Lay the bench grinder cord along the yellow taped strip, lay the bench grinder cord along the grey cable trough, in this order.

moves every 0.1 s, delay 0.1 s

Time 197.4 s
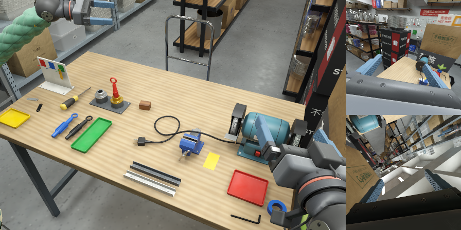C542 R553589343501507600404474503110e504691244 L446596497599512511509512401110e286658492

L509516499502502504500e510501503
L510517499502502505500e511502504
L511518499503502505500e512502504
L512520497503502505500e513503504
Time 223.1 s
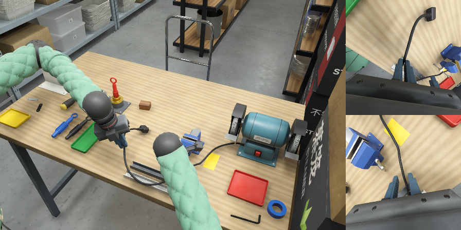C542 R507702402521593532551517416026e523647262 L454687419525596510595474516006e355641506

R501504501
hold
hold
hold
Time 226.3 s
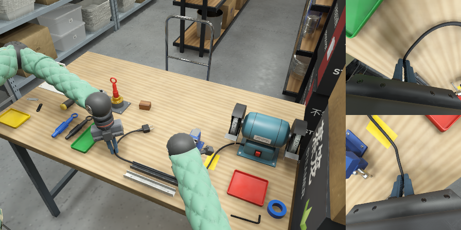C542 R513706396515597519552509415006e524645261 L442705426514598485597489523006e332643506

R501504498 L499504499
L499501499
hold
hold
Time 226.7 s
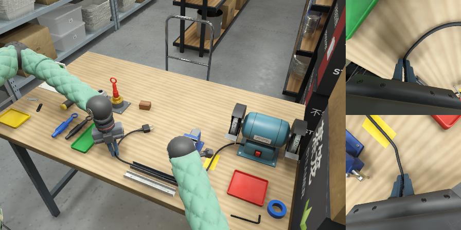C542 R513708396515597519552509415006e524646261 L443708426514598485597489523006e332643506

R501498499500500499540 L498499499500500501540
R501498499500500499540 L498499499500500501540
R500498499500500500540 L499499499501500500540
R499499499501500500536 L500498499501500500540
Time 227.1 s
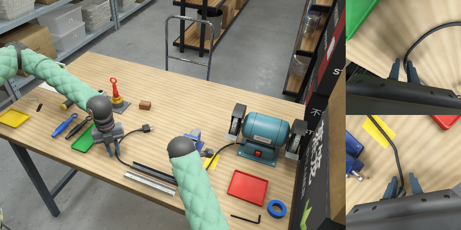C542 R514708396515597519552508415050e524646261 L442708426514598485597490524040e332643506

L500498499500500500528
hold
R500498499
hold
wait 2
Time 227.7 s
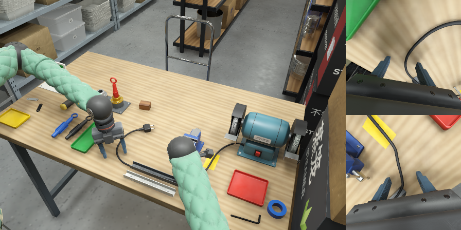C542 R514708396515597519552509415068e524646260 L442708426514598485597490524068e332643506

R499495499 L499495498
R499489498 L499489499
R499481498 L501481500501500500500
R499474497 L503474500502500499500
R498464495500500499500 L508465502505500498500
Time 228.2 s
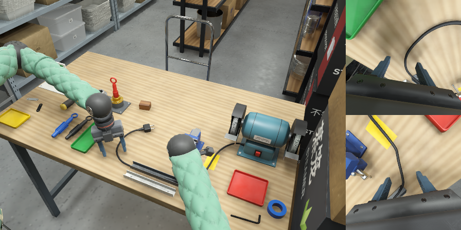C542 R514703396515597520552509415068e524643260 L443703427514598486597490524068e332641507

R497457493501500498500 L513460506508499497500
R496451491501500497500 L521456510511498496500e526488502
R495453489501500497500 L525456512513498495500
R496461489501500497500 L524461512513498495500
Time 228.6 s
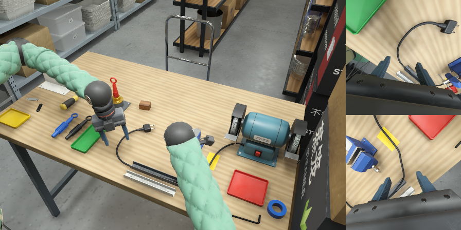C542 R512686393518596521552508415068e525634257 L449687430519598498596482523068e341636508

R497472492501501497500 L519469510511498496500
R498483495 L513479506507499497500
R498491498 L507488503504499498500
hold
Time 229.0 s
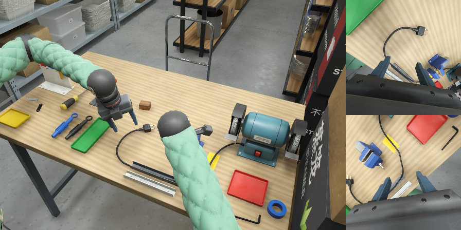C542 R512676391522595521552507415068e526630256 L456676434524597511594474523068e347634508

hold
hold
L500498498
hold
hold
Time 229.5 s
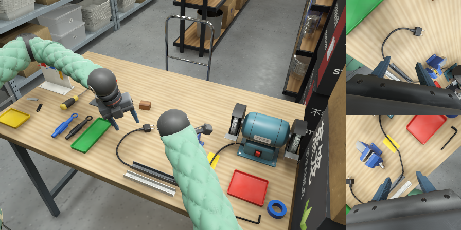C542 R511675391522595521552507415068e526629256 L457675435524596512594474523068e347634508

R500499498
hold
hold
R499498499
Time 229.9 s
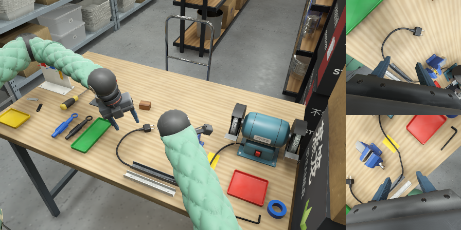C542 R512675390522595521552507415068e526630255 L457675435524596512594474523068e347634508

hold
hold
hold
hold
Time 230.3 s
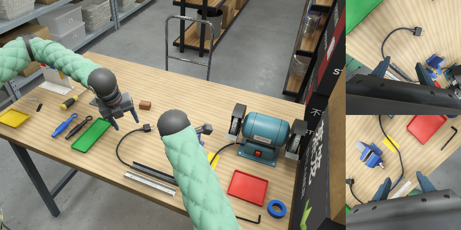C542 R512675391522595521552507415068e526629255 L457675435524596512594474523068e347634508

hold
hold
hold
hold
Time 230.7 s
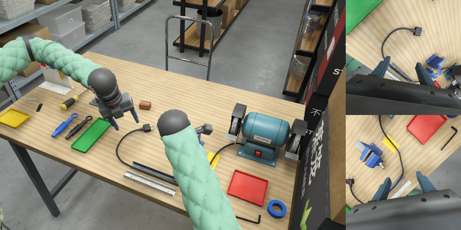C542 R512675391522595521552507415068e526629255 L457675435524596512594474523068e347634508

done
